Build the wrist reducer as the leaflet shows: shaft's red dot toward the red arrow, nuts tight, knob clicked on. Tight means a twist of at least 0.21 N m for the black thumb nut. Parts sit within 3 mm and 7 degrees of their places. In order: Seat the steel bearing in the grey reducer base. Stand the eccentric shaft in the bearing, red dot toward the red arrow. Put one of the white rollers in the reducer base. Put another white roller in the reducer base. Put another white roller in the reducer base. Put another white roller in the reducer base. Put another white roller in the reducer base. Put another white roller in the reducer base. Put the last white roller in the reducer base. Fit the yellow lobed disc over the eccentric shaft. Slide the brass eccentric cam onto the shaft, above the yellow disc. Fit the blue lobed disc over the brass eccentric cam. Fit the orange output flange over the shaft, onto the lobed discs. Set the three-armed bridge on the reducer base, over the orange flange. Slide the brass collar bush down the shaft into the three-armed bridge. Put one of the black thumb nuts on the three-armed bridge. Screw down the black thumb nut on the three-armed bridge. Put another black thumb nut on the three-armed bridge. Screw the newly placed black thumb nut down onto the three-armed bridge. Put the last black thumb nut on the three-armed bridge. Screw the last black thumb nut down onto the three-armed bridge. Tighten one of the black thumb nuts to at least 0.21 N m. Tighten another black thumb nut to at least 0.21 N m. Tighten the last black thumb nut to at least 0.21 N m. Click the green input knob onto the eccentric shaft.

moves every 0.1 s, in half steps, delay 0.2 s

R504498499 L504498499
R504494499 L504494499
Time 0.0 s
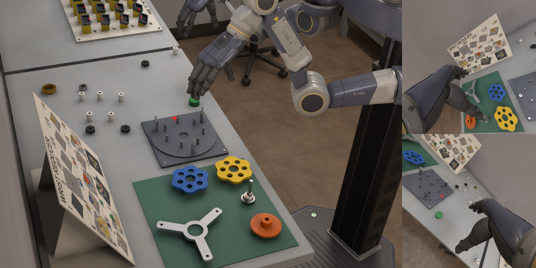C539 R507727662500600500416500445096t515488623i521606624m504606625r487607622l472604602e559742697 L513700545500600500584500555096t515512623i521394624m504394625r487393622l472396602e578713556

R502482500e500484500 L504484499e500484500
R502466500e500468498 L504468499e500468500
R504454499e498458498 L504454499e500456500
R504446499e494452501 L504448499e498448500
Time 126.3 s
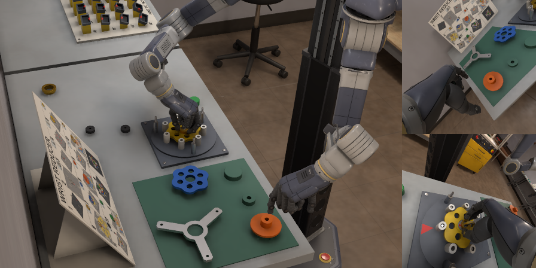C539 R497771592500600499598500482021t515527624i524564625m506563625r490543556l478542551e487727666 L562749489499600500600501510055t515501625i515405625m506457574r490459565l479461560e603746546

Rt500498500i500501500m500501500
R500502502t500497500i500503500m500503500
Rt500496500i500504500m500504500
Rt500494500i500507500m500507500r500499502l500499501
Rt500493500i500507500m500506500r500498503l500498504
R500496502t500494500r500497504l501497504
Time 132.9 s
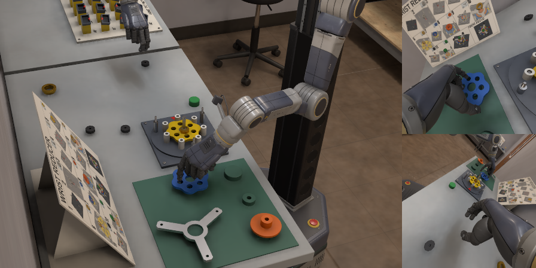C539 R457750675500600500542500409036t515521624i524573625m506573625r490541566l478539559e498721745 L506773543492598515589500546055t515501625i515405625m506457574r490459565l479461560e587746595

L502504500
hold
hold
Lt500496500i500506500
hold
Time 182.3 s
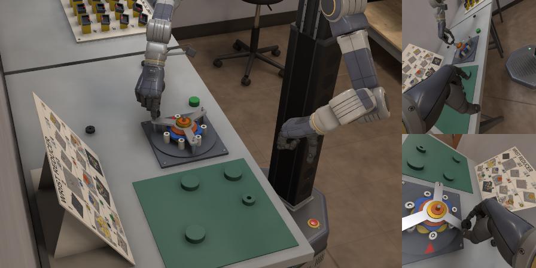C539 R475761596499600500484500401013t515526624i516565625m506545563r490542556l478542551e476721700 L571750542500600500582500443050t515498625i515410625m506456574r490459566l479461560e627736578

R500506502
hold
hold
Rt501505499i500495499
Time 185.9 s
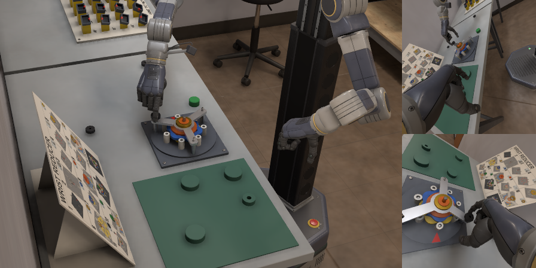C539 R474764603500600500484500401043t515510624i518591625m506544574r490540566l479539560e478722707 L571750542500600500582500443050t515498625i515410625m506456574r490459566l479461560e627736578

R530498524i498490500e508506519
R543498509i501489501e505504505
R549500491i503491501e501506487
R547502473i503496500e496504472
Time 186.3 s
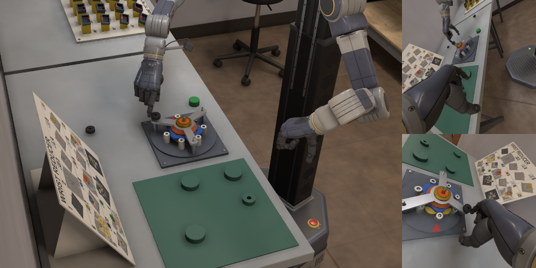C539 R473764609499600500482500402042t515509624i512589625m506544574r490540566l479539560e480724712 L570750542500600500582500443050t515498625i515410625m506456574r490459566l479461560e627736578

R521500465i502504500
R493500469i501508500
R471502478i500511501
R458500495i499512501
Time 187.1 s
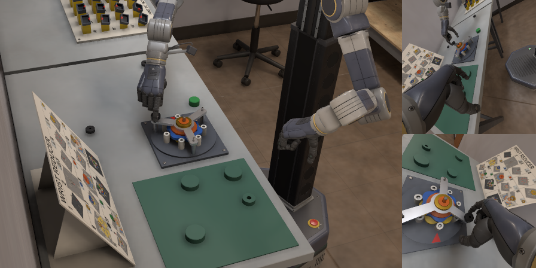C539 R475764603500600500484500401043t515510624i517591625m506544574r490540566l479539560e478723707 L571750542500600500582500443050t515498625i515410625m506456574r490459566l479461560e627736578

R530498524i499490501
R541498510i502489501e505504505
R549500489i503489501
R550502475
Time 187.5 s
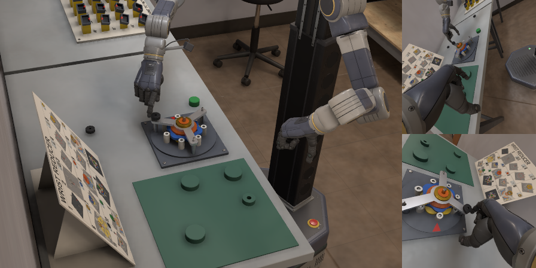C539 R473764609499600500482500402043t515509624i512591624m506544574r490540566l479539560e480724712 L570750542500600500582500443050t515498625i515410625m506456574r490459566l479461560e627736578

R529502463i502504501
R497502466i501508501
R471500478i500511500
R458500495i499512500
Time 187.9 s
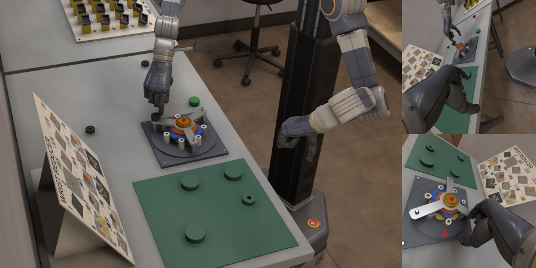C539 R481764606500600500483500401034t515509624i516573625m506544574r490540566l479539560e480725708 L571750543500600500582500443050t515498625i515410625m506456574r490459566l479461560e627736578

R452500514i498511499
R464500530i498503500
R485500536i498497500
R511498532i498494500e507502525
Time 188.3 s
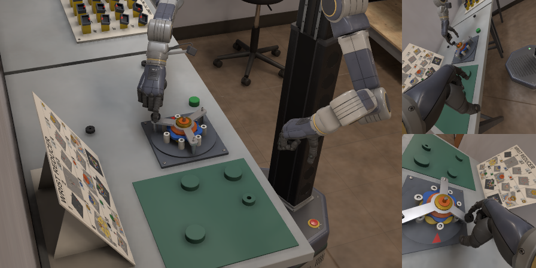C539 R475764603500600500484500401043t515510624i517591625m506544574r490540566l479539560e478723707 L571750542500600500582500443050t515498625i515410625m506456574r490459566l479461560e627736578

R531498522i499491500e506504519
R541498508i502490501
R549500489i503491501
R549500473i503494501
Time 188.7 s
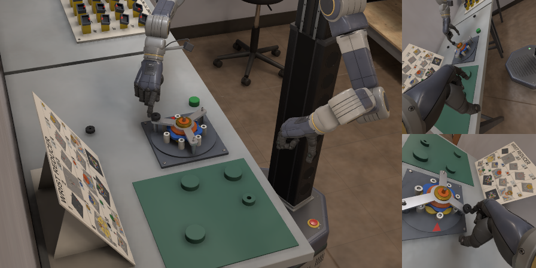C539 R473764609499600500482500402043t515509624i512591624m506544574r490540566l479539560e480724712 L570750542500600500582500443050t515498625i515410625m506456574r490459566l479461560e627736578

R533502462i502504501
R497502466i502508501
R471500478i500511501
R458500495i499512500
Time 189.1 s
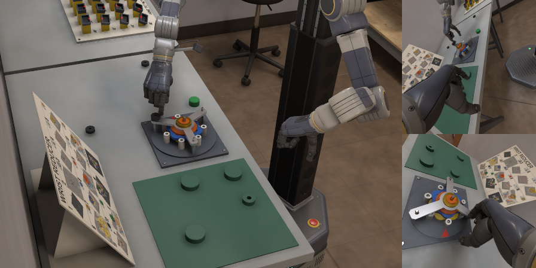C539 R481764606500600500483500401034t515509624i516573625m506544574r490540566l479539560e480725708 L571749543500600500582500443050t515498625i515410625m506456574r490459566l479461560e627736578

R452500514i499511500
R463500528i498503499
R485500536i498496500
R511498532i498493500
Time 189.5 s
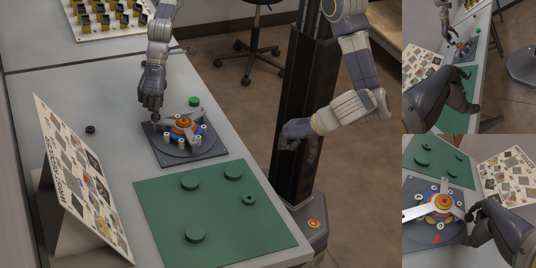C539 R475764603500600500484500401043t515510624i518592625m506544574r490540566l479539560e478723707 L571750542500600500582500443050t515498625i515410625m506456574r490459566l479461560e627736578

R531498522i499491500e508504517
R542498507i501487501
R549498491i504484502
R553498478i505481502
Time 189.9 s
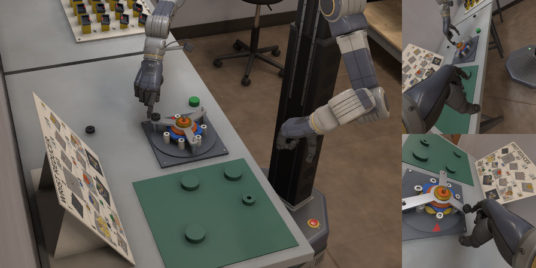C539 R473764609499600500482500402045t515509624i511596624m506544574r490540566l479539560e480724712 L570750542500600500582500443050t515498625i515410625m506456574r490459566l479461560e627736578

R549498469i505479501
R538498467i506480501
R525500472i505483500
R513500483i505487500
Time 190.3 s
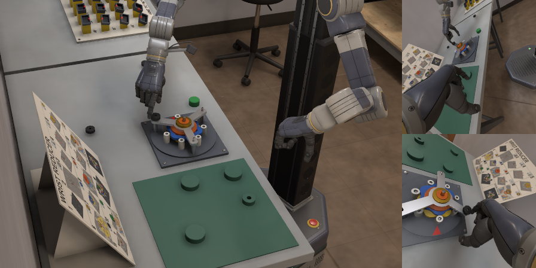C539 R474764607498600500477500403042t515509624i512589625m506544574r490540566l479539560e480725709 L569750543500600500582500443050t515498625i515410625m506456574r490459566l479461560e627736579

R502500502i505491500
R501500516i505495500
R508500527i505496500
R511494532i504495500e502496526
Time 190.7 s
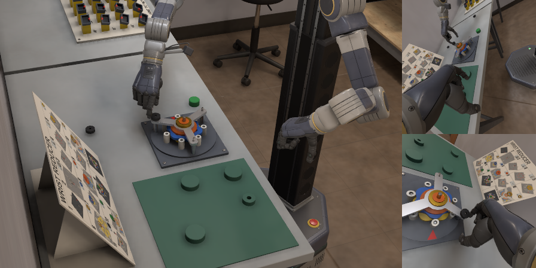C539 R472764604499600500481500402036t515509624i514578625m506544574r490540566l479539560e479724707 L571750542500600500582500443050t515498625i515410625m506456574r490459566l479461560e628736579

R509484533i503493500
R505480525
Ri498506500
Ri497508500
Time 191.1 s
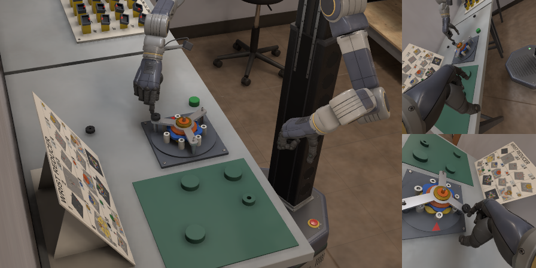C539 R473762610500600500483500401035t515509624i518576625m506544574r490540566l479539560e480723713 L571750542500600500582500443050t515498625i515410625m506456574r490459566l479461560e627736578

hold
hold
Ri499501500
R500494502
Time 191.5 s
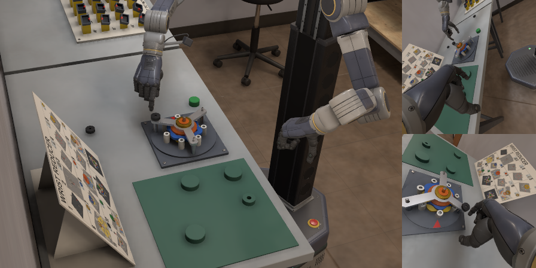C539 R472761611500600500483500401039t515509624i516583625m506544574r490540566l479539560e479723714 L571750542500600500582500443050t515498625i515410625m506456574r490459566l479461560e627736578

R496480501
R483468496
R450484486500502500500
R418508479500506500500
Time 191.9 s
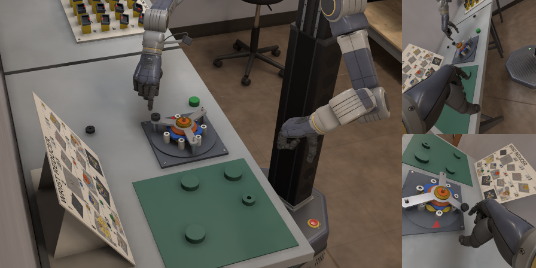C539 R472759611500600500483500401039t515509624i515584625m506544574r490540566l479539560e479722714 L571750542500600500582500443050t515498625i515410625m506456574r490459566l479461560e627736578

R400522472498508500500e480482465
R396528471498508500500e481480459
R394528472500510500500e483480450
R396528471500510502500e485482442
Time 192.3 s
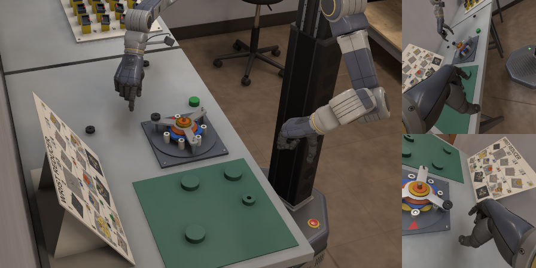C539 R456760607500600500480500402039t515509624i515584625m506544574r490540566l479539560e474718708 L571750542500600500582500443050t515498625i515410625m506456574r490459566l479461560e627736578

R400526472498508502500e488482437
R411526476498506502500e494482436
R444530486498504502500
R476532495
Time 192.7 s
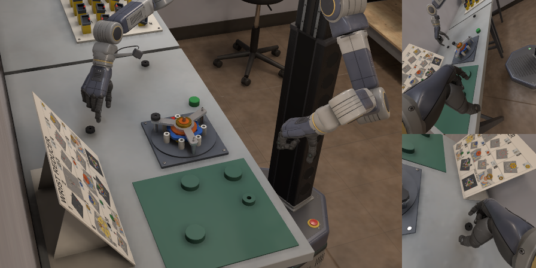C539 R432766600501600500474501404039t515509624i515584625m506544574r490540566l479539560e471713696 L571750542500600500582500443050t515498625i515410625m506456574r490459566l479461560e627736578

R494522501
R499506504
hold
R500498502500502500500
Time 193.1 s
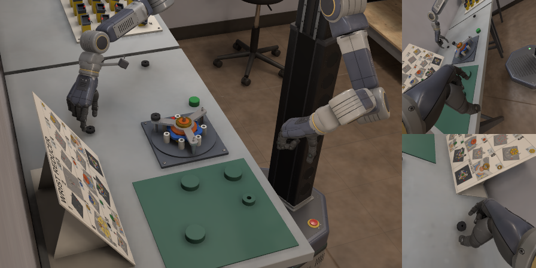C539 R424772598500600500472500404039t515509624i515584625m506544574r490540566l479539560e471713688 L571750542500600500582500443050t515498625i515410625m506456574r490459566l479461560e627736578

hold
R502498502
hold
R503502503t500505500i500496500
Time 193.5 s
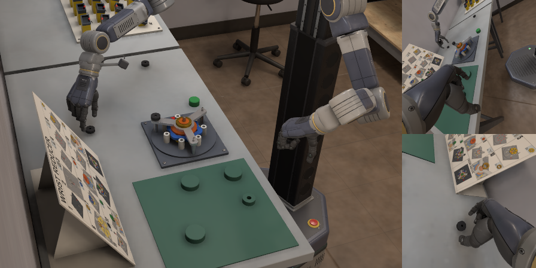C539 R424772598500600500471500404039t515509624i515584625m506544574r490540566l479539560e471713688 L571750542500600500582500443050t515498625i515410625m506456574r490459566l479461560e627736578

R502514502t500506500i500493500
R502526502i500496500r500500499l500500499
R502532502t500502500i500498500r499500500l500499500
R502530502t500503500i500495500r500500501
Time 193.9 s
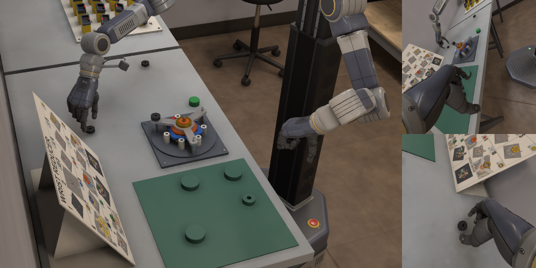C539 R424775598500600500471500404032t515514624i515579626m506544574r490540566l479539560e472714688 L571750542500600500582500443050t515498625i515410625m506456574r490459566l479461560e627736578

R500516502t500503500r500500501
Rt500504500
R502498502i500497499r500500499l500501500
Rt500507500i501492499m500500498r500500498l501501498
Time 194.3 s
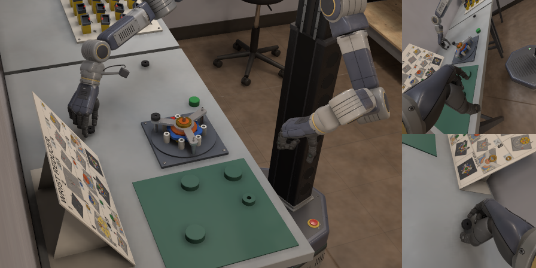C539 R424780598500600500471500404027t515517624i515574626m506544574r490540566l478538560e473716686 L571750542500600500582500443050t515498625i515410625m506456574r490459566l479461560e627736578

Rt500501500i500499500m500500501r500500499l501500500
Ri500503500m500500501r500500501
Rt500503500i500497500r500500501l500500501
Ri500496500
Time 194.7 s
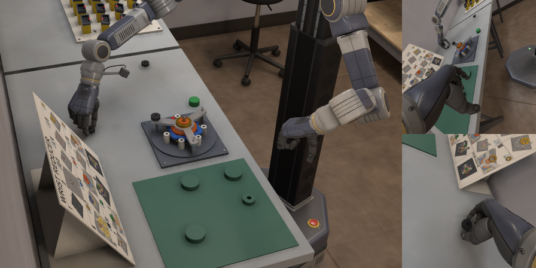C539 R424780598500600500471500404021t515521624i515571625m506544574r490540565l479539559e473716686 L571750542500600500582500443050t515498625i515410625m506456574r490459566l479461560e627736578

Rt500504500
Rt500504500i500496500
Rt500504500
Rt500501500i500499500
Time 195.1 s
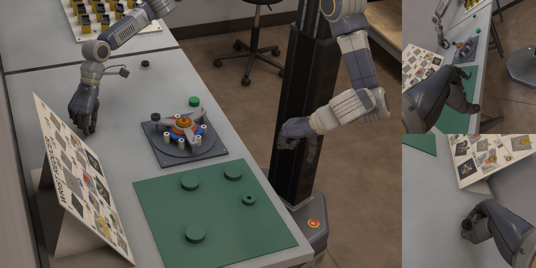C539 R424780598500600500471500404016t515525624i515568625m506544574r490540566l479539560e473716686 L571750542500600500582500443050t515498625i515410625m506456574r490459566l479461560e627736578

Rt500503499i500497499l500500499
Rt500507498i501493498m500500497r500500498l500500498
R502484502t500511497i501490497r500500497l501500497
R506460501m500500497r500500497
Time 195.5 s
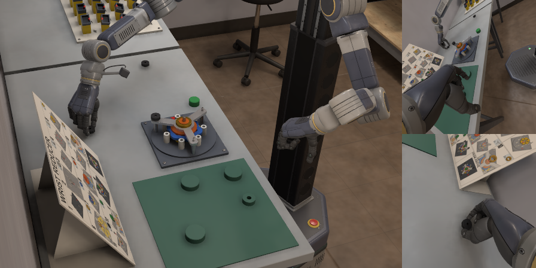C539 R424780598500600500471500404014t515526624i515567625m506544574r490540566l479539559e473716686 L571750542500600500582500443050t515498625i515410625m506456574r490459566l479461560e627736578

R526442496i501490498m500500497r500500497l501501497e486482521
R557440488t501510498m500500497r500500497
R583450478m500500497r500500497l500500498
R596468473500502500500m500500497r500500497l500500498
